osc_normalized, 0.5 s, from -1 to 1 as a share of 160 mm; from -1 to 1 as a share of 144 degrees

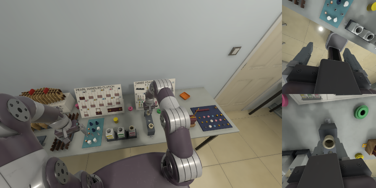R 514 -210 122, 1 0 -100, -2 -100 0, 38. L 342 292 302, -1 0 -100, 18 -98 0, 94. Base. Camera 21 -19 910, 67 -17 -73, -24 -97 0

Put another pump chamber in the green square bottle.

[-0.004, 0.005, 0.496, 0.000, 0.000, 0.000, 0.28, -0.208, 0.391, 0.018, -0.002, 0.000, 0.047, -1.00, 0.000, 0.000, 0.000]
